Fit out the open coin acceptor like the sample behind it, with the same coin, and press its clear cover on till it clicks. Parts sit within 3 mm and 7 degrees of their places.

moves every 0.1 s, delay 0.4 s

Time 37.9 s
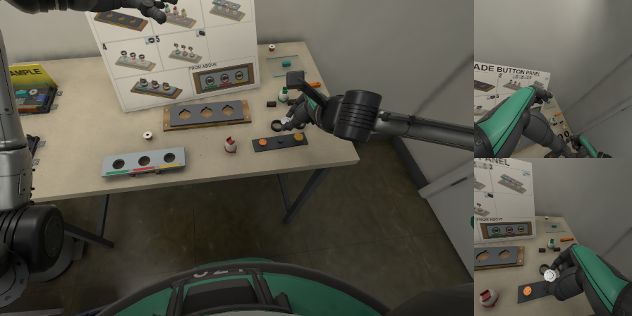C559 R530607337462591517537498593012t515527625i515566625m507543571r490540563l478539557e615552267 L470547346593536493495493400096t515512623i521394624m504394625r487393622l472396602e420586263

B500500529
B500500537
B500500545
B500500552
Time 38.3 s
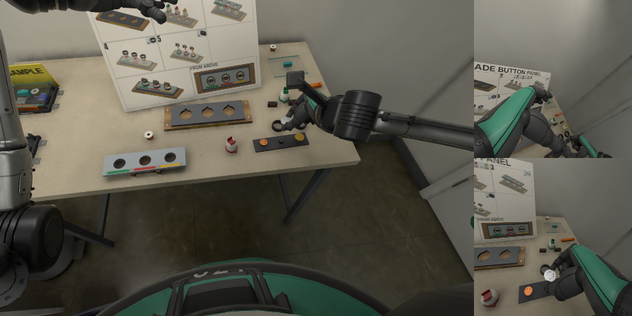C559 R530607337462591517537498593012t515528624i515566625m507543571r490540563l478539557e614552268 L470547346593536493495493400096t515512623i521394624m504394625r487393622l472396602e420586262

B500501559
B500501566
B500501572
B500500577
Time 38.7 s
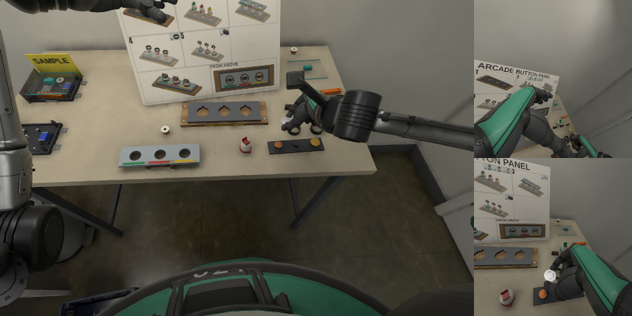C559 R530607337462591517537498593012t515528624i515566625m507543571r490540563l478539557e614552269 L470547346593536493495493400096t515512623i521394624m504394625r487393622l472396602e420586261

B500500581
B500500585
B500501588
B500501590
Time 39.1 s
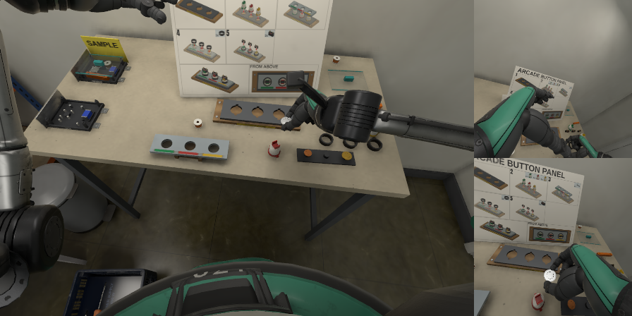C559 R530607337462591517537498593012t515528624i515566625m507543571r490540563l478539557e615552267 L470547346593536493495493400096t515512623i521394624m504394625r487393622l472396602e420586263

B500500590
B500500590
B500501590
B500501589
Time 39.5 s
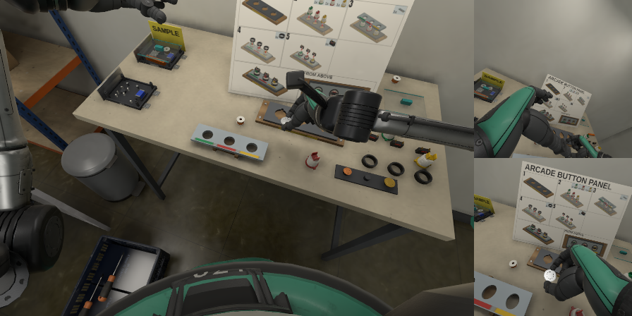C559 R530607337462591517537498593012t515528624i515566625m507543571r490540563l478539557e615552267 L470547346593536493495493400096t515512623i521394624m504394625r487393622l472396602e420586263

B500500586
B500500582
B501501578
B500501574
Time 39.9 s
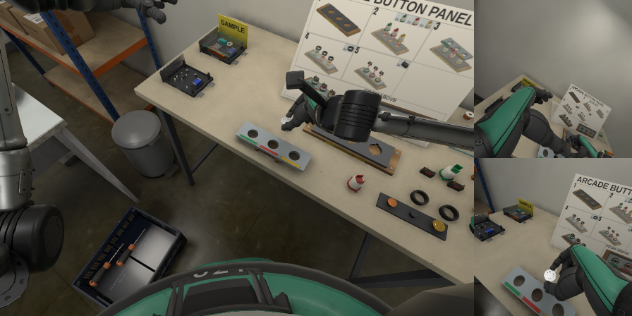C559 R530607337462591517537498593012t515528624i515566625m507543571r490540563l478539557e615552267 L470547346593536493495493400096t515512623i521394624m504394625r487393622l472396602e420586263

B500500568
B500500562
B501500555
B500500548
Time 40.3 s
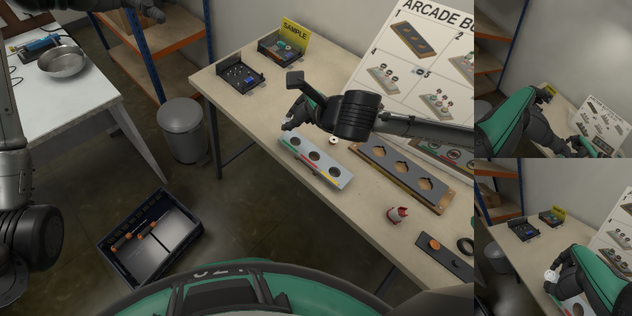C559 R530607337462591517537498593012t515528624i515566625m507543571r490540563l478539557e614552270 L470547346593536493495493400096t515512623i521394624m504394625r487393622l472396602e419586261

B500500540
B500500532
B500501523
B500500514
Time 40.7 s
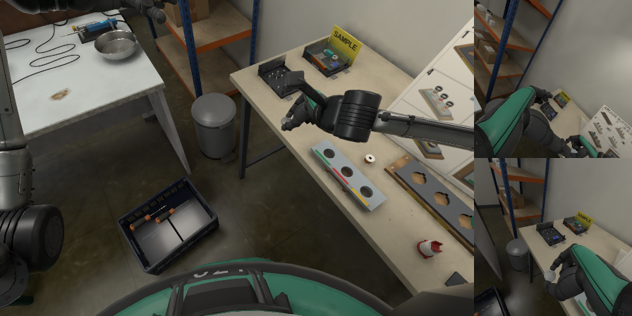C559 R530607337462591517537498593012t515528624i515566625m507543571r490540563l478539557e615552267 L470547346593536493495493400096t515512623i521394624m504394625r487393622l472396602e420586263

hold
hold
hold
hold
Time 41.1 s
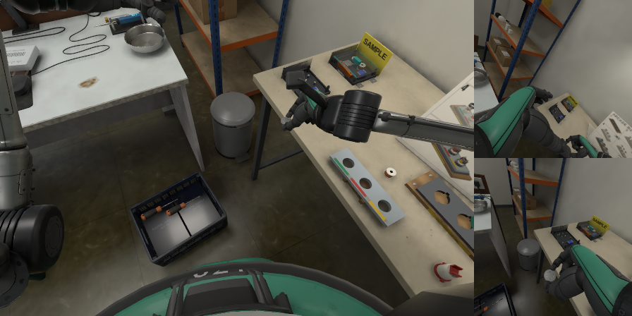C559 R530607337462591517537498593012t515528624i515566625m507543571r490540563l478539557e615552267 L470547346593536493495493400096t515512623i521394624m504394625r487393622l472396602e420586262

hold
R501499506500501500500
R503499513500503500500
R505499526499504500500
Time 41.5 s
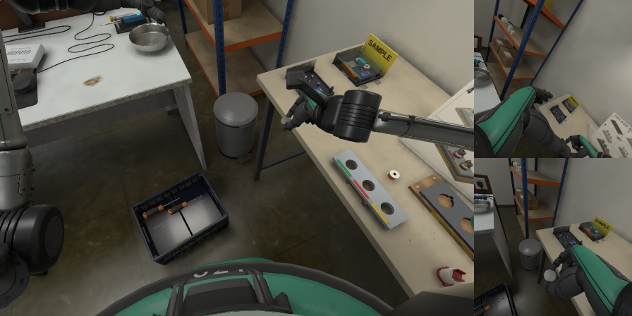C559 R530607337462591517537498593012t515528624i515566625m507543571r490540563l478539557e615552267 L470547346593536493495493400096t515512623i521394624m504394625r487393622l472396602e420586263

R507499535499506500500
R515498538500510501500
R523497536500515502500
R527497540500516501500
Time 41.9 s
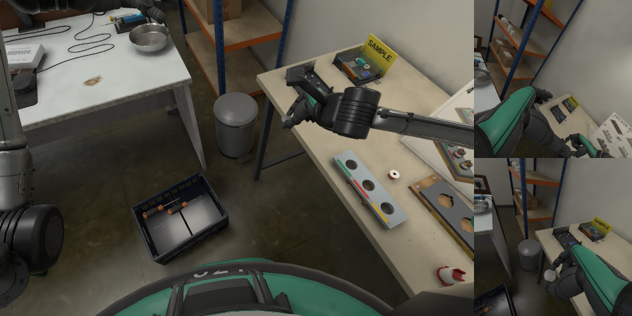C559 R531606340462591518539499592012t515528624i515566625m507543571r490540563l478539557e614553269 L470547346593536493495493400096t515512623i521394624m504394625r487393622l472396602e420586263

R525498546499516500500
R523499551499516499500e480507523
R522500552499516498500e477506526
R521501551498515496500
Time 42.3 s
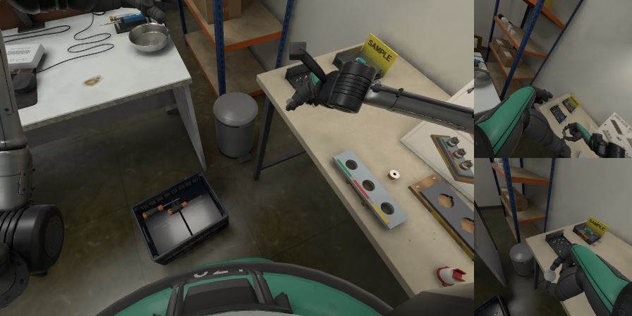C559 R538606355463590522553501585012t515528624i515566625m507543571r490540563l478539557e610555273 L470547346593536493495493400096t515512623i521394624m504394625r487393622l472396602e420586263

R520504548496514494500
R517507542494513493500
R513511534493511492500
R508515524493509493500
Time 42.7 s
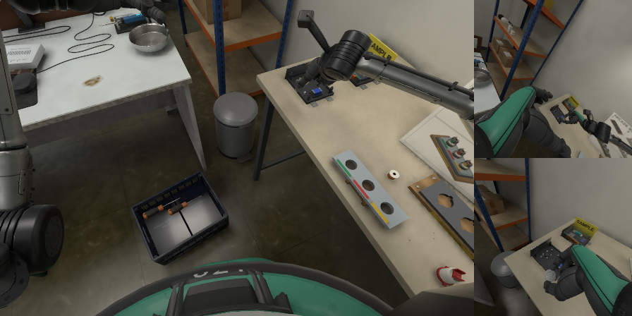C559 R548606375470591527570502572012t515528624i515566625m507543571r490540563l478539557e601558283 L470547346593536493495493400096t515512623i521394624m504394625r487393622l472396602e420586263

R505517516495507494500
R503515509497505496500
R502510504
R501505501500501499500
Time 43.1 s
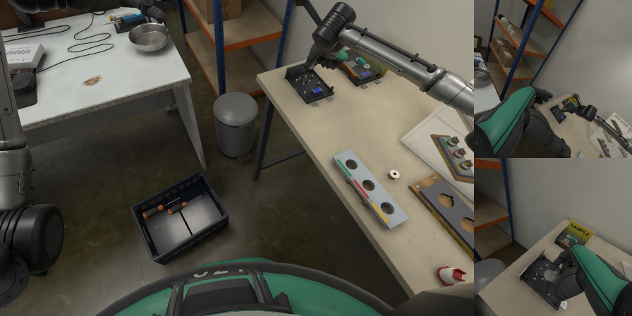C559 R555609391482596522581502559012t515528624i515566625m507543571r490540563l478539557e587559293 L470547346593536493495493400096t515512623i521394624m504394625r487393622l472396602e420586263

hold
hold
hold
hold
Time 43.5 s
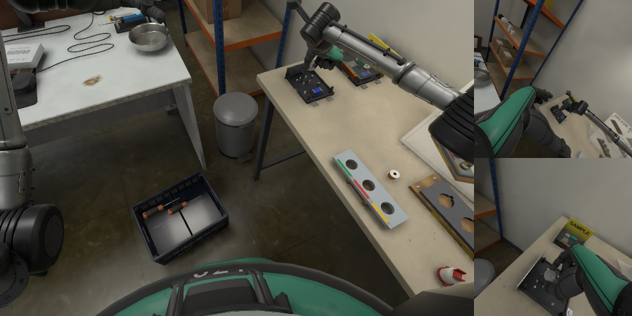C559 R556615394487597519584501554012t515528624i515566625m507543571r490540563l478539557e582560296 L470547346593536493495493400096t515512623i521394624m504394625r487393622l472396602e420586263

R500504500
R500509500
R499515500500500501500
R499516501
R500514500
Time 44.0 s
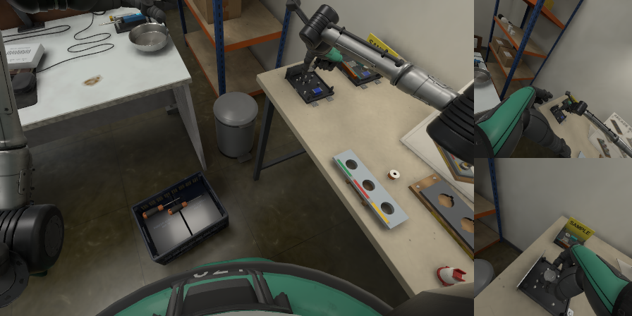C559 R556615394487597519584500554012t515528624i515566625m507543571r490540563l478539557e581560296 L470547346593536493495493400096t515512623i521394624m504394625r487393622l472396602e420586263

R500509500501500500500
hold
hold
hold
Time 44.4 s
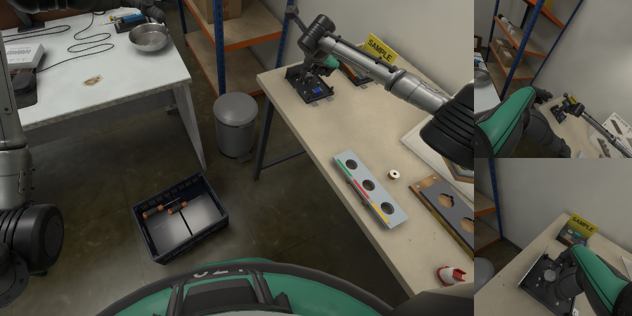C559 R556621394486597519584501554012t515528624i515566625m507543571r490540563l478539557e580562296 L470547346593536493495493400096t515512623i521394624m504394625r487393622l472396602e420586263

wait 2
R500503500
R500506501
R499507501
R499505501e499498501
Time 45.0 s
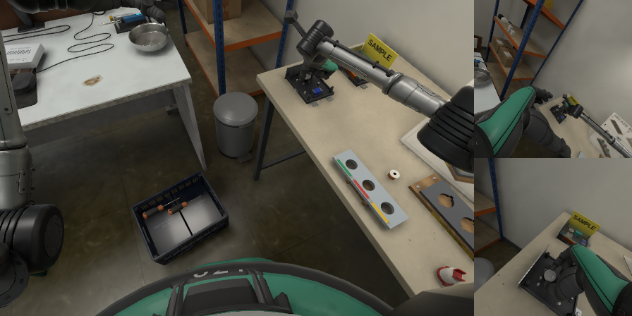C559 R556623394486597520584501554012t515528624i515566625m507543571r490540563l478539557e580563295 L470547346593536493495493400096t515512623i521394624m504394625r487393622l472396602e420586263

R499503502e498497502
R499500503501500501500
R499500502505500503500
R500501499509500505500
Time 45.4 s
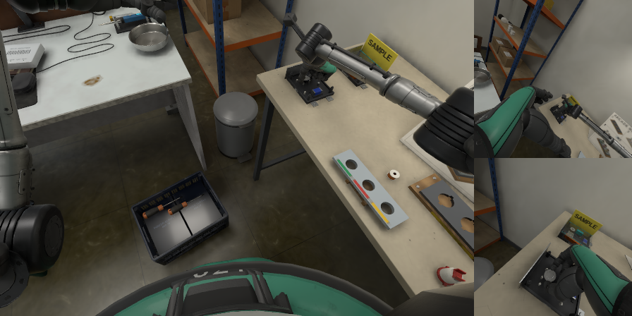C559 R555625395486597520584501554012t515528624i515566625m507543571r490540563l478539557e578563296 L470547346593536493495493400096t515512623i521394624m504394625r487393622l472396602e420586263

R501502497512499506500
R501503497512499506500
R501502498508500504500
R500502499
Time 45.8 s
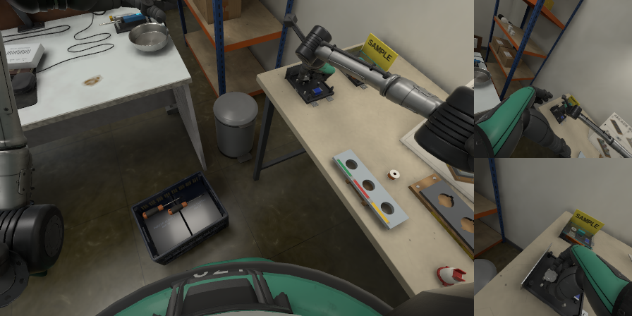C559 R555625396483595526584500554012t514528624i515566625m507543571r490540563l478539557e581564295 L470547346593536493495493400096t515512623i521394624m504394625r487393622l472396602e420586263

hold
hold
Rt500501500i500498500
Rt500499500i500499500
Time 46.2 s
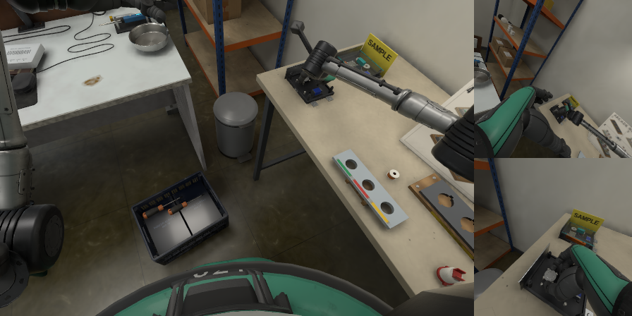C559 R555625396478591537584498554012t515528624i515566625m507543571r490540563l478539557e585566291 L470547346593536493495493400096t515512623i521394624m504394625r487393622l472396602e420586263

Ri500501500
R500501500500500500500t500498500i500502500
Rt500497500i500503500
hold
Ri500503500
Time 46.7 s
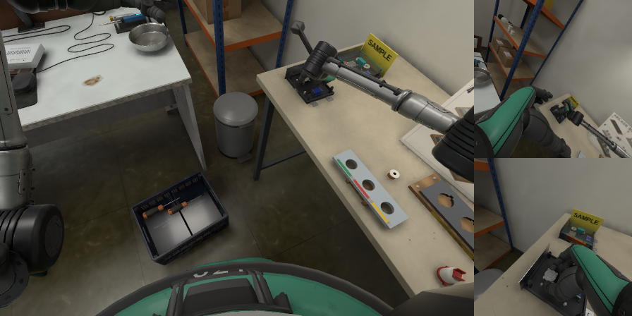C559 R555625395478590537584498554012t515528624i515566626m507543571r490540563l478539557e585566291 L470547346593536493495493400096t515512623i521394624m504394625r487393622l472396602e420586263

hold
R500499500t499498500i499504500
R500496500
R501490500i499504500
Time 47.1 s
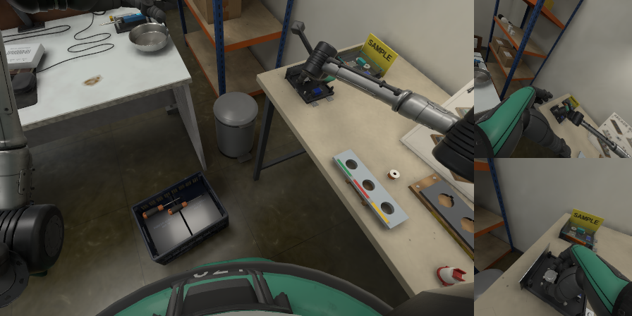C559 R555625395478590537584498554014t515526624i515566625m507543571r490540563l478539557e585566291 L470547346593536493495493400096t515512623i521394624m504394625r487393622l472396602e420586263

R502484499t500500501
R503479494t500501500m500500501r500500501l500500501
R504477489i500499500m500500502r500500502l500500502
R506479487
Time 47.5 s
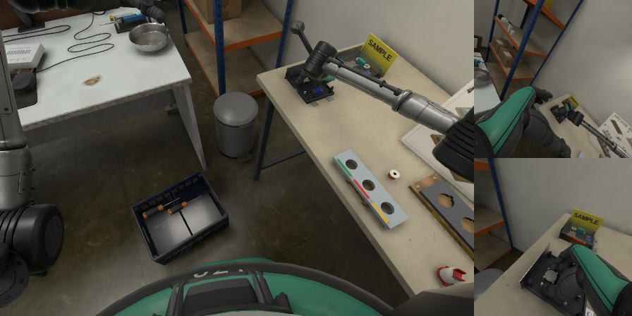C559 R555625395478590537584498554017t515524624i515569625m507543571r490540563l478539557e586565290 L470547346593536493495493400096t515512623i521394624m504394625r487393622l472396602e420586263

R505485489m500500502r500500502
R503492492l501500501
Rt500499500m499501502
hold
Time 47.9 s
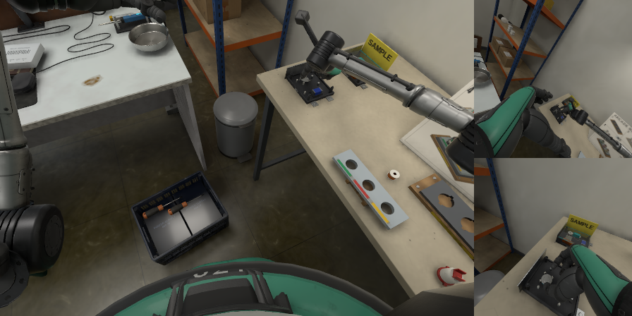C559 R556617393478590537584498554017t515525624i514571625m507543571r490540564l478539558e590563289 L470547346593536493495493400096t515512623i521394624m504394625r487393622l472396602e420586263

R500499500
hold
Rt500499500
R503497495500499500500
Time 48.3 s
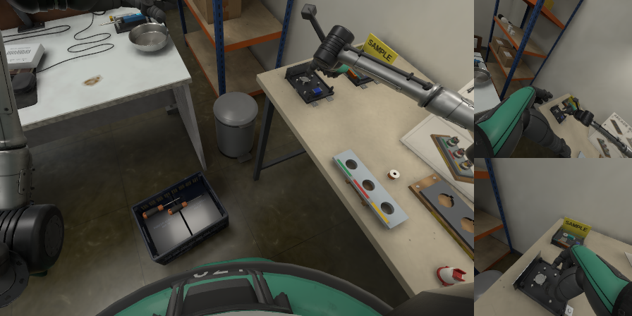C559 R558613390478590537584498554017t515525624i515570625m507543573r490540566l479539559e594562287 L470547346593536493495493400096t515512623i521394624m504394625r487393622l472396602e420586263

R507494488500497501500e516492491
R514490476501495501500e529487480
R519487466502492502500e539482469
R524487456503490503500e545475458
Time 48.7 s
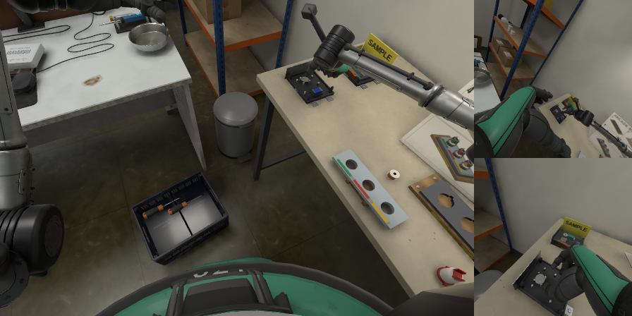C559 R558613390478590537584498554018t515524624i515570625m506544574r490540566l479539559e594562287 L470547346593536493495493400096t515512623i521394624m504394625r487393622l472396602e420586263

R527488451503489503500
R528490448501489502500
R528493447500488502500
R529496448499488501500
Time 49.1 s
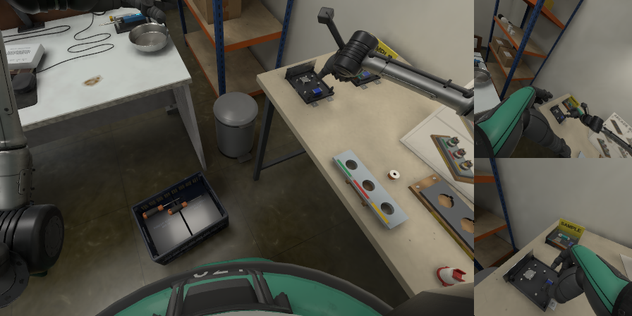C559 R563609380474589537579498561019t514523624i515570625m506544574r490540566l479539559e604558280 L470547346593536493495493400096t515512623i521394624m504394625r487393622l472396602e420586263

R531498450499488501500
R535500453499488501500
R539500455499487501500
R540502455499488500500e498456463
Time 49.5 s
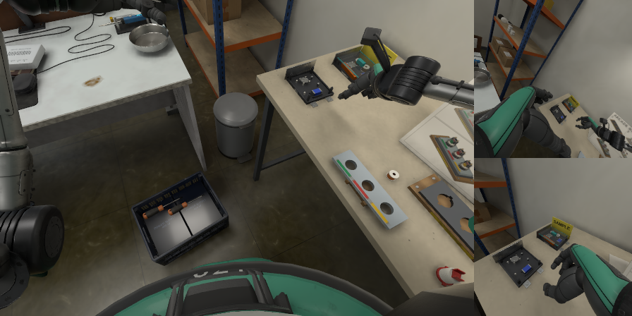C559 R575605357466588534568498574019t514523624i515570625m506544574r490540566l479539559e622538256 L470547347593536493495493400096t515512623i521394624m504394625r487393622l472396602e420586263

R537505454499488500500
R532509453499489500500
R527512451499489499500
R516515452499491499500
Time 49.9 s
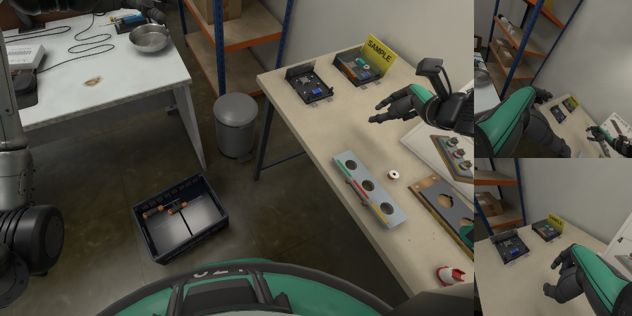C559 R588605341461588528556498583019t514523624i515570625m506544574r490540566l479539559e624521245 L470547347593536493495493400096t515512623i521394624m504394625r487393622l472396602e420586263

R506517456499492499500
R501518465500494500500
R501518474500496500500
R502515484
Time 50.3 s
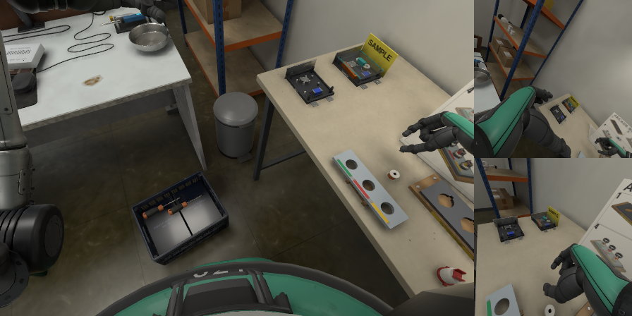C559 R600610319459589521542498591019t514523624i515570625m506544574r490540566l479539559e623512226 L470547346593536493495493400096t515512623i521394624m504394625r487393622l472396602e420586263

R502511490
R501506496
hold
R500500500
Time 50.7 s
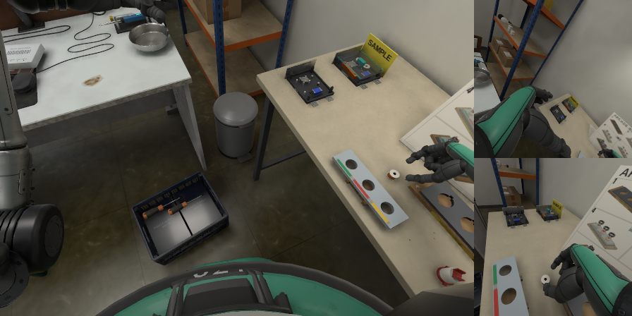C559 R601616308458589519536498593019t514523624i515570625m506544574r490540566l479539559e622517217 L470547346593536493495493400096t515512623i521394624m504394625r487393622l472396602e420586263

hold
hold
R499502503
R497504506
R495508510
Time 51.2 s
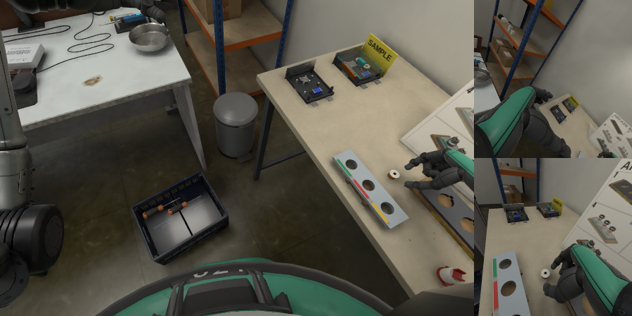C559 R601618307458589518536498593019t514523624i515570625m506544574r490540566l479539559e622519215 L470547346593536493495493400096t515512623i521394624m504394625r487393622l472396602e420586263

R494511511
R495513509
R497513504500500499500
R499509501
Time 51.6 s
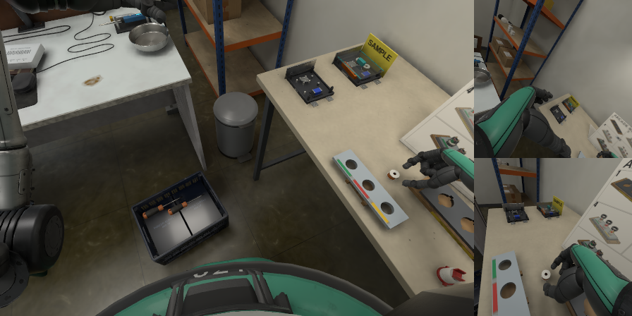C559 R601619308458589518536498593019t514523624i515570625m506544574r490540566l479539559e622520216 L470547346593536493495493400096t515512623i521394624m504394625r487393622l472396602e420586263

R500506500
hold
hold
hold
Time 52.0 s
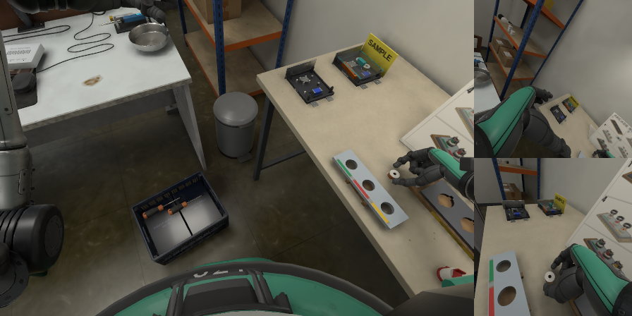C559 R599625311458589518536498593019t514523624i515570625m506544574r490540566l479539559e624526220 L470547346593536493495493400096t515512623i521394624m504394625r487393622l472396602e420586263

Rt500505500i500496500
hold
Ri500496500
Rt500504500i500496500
Ri500496500
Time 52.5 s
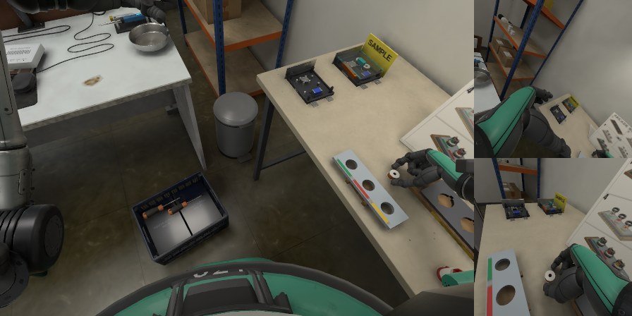C559 R599626311458589518536498593019t514523624i515570625m506544574r490540566l479539559e624526220 L470547346593536493495493400096t515512623i521394624m504394625r487393622l472396602e420586263

Ri500498500m500500499
Ri500498500m500500498r500500498l500500499
Rt500502499i500497499m500500497l500500498
R500498500r500500498
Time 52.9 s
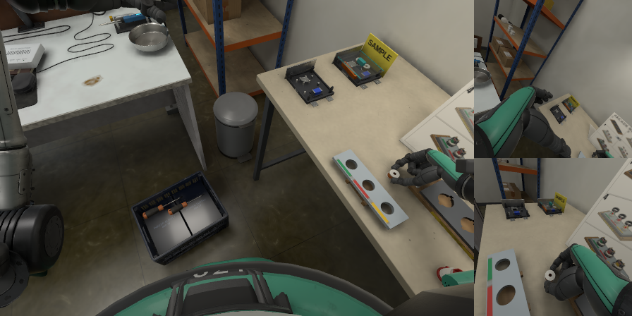C559 R599626311458589518536498593011t515529624i515566625m506544574r490540566l479539559e624526220 L470547346593536493495493400096t515512623i521394624m504394625r487393622l472396602e420586263

R499494500t500503499r500500498
R499489500t501503500m500500499l500500499
R500484499
R500481499
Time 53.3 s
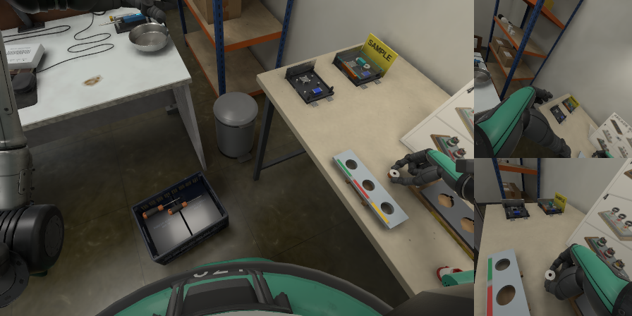C559 R599626311458589518536498593009t515530624i515564625m506544572r490540564l479539558e624526220 L470547346593536493495493400096t515512623i521394624m504394625r487393622l472396602e420586263

R500481500
R499486500
R500493500
R500498500
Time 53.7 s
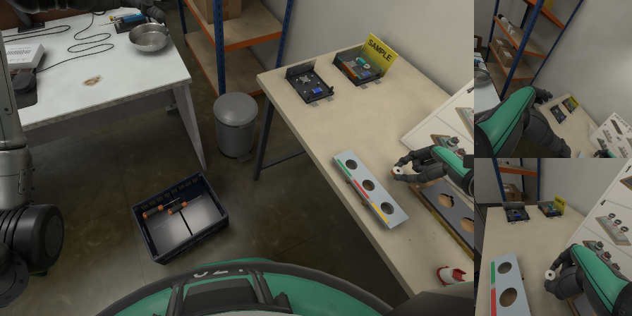C559 R599620311459589518537498593009t515530624i515564625m506544571r490540563l478539557e623521219 L470547346593536493495493400096t515512623i521394624m504394625r487393622l472396602e420586263

hold
hold
R499495506500501500500
R499491513500502500500
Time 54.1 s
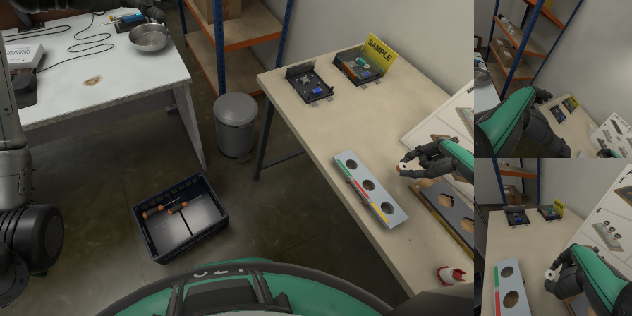C559 R599616311459589518536498593009t515530624i515564625m506544571r490540562l478539557e622517219 L470547346593536493495493400096t515512623i521394624m504394625r487393622l472396602e420586263

R498486526500505501500
R498483538500508501500
R490482548500510501500e503494540
R482484552501512501500e503504541
R473487552501514501500
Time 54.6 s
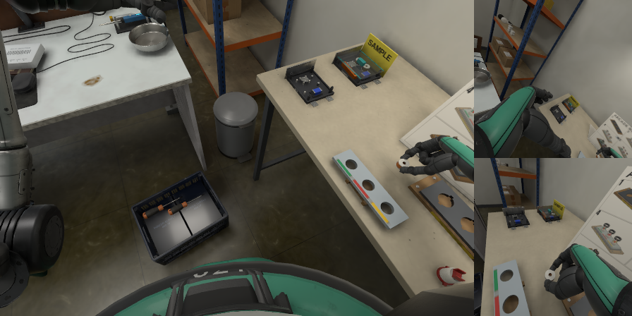C559 R599615314459589519537498593009t515530624i515564625m506544571r490540562l478539557e623516221 L470547346593536493495493400096t515512623i521394624m504394625r487393622l472396602e420586263

R468490551501515501500
R466493550501514500500
R468496552501514499500
R471498554501514499500
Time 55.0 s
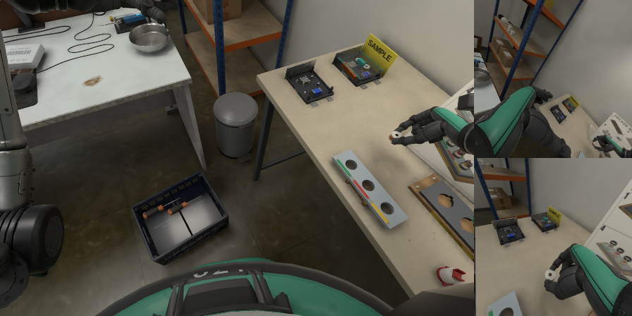C559 R594608334460588525551499586009t515530624i515564625m506544571r490540562l478539557e624517239 L470547346593536493495493400096t515512623i521394624m504394625r487393622l472396602e420586263

R473498556501515499500
R475498557501514499500
R475499558501514499500e464543552
R475502558500514498500e456535553
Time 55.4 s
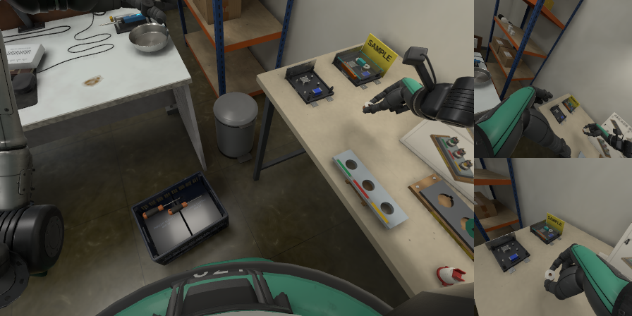C559 R583606352464588532565499576009t515530624i515564625m506544571r490540562l478539557e624530251 L470547346593536493495493400096t515512623i521394624m504394625r487393622l472396602e420586263

R475505557500514498500e450529552
R477512551500513498500e447523546
R481518544500512498500e448517539
R487522531501509498500
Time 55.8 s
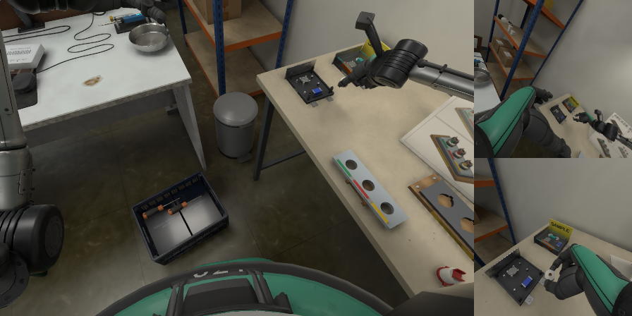C559 R573606374471588538579500562009t515530624i515564625m506544571r490540562l478539557e614550270 L470547346593536493495493400096t515512623i521394624m504394625r487393622l472396602e420586263

R493524518501506498500
R498520508
R500513503
R501506501
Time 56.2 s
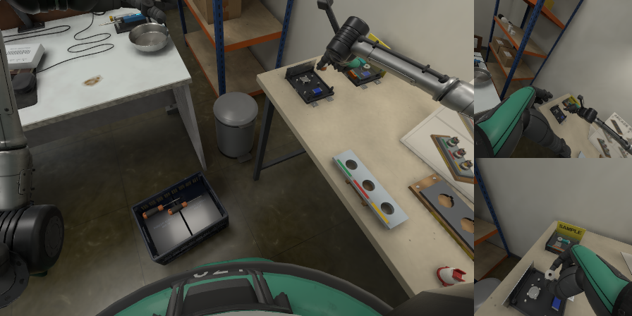C559 R564611394478589540588500547009t515530624i515564625m506544571r490540562l478539557e594560288 L470547346593536493495493400096t515512623i521394624m504394625r487393622l472396602e420586263

R501502500
hold
hold
hold
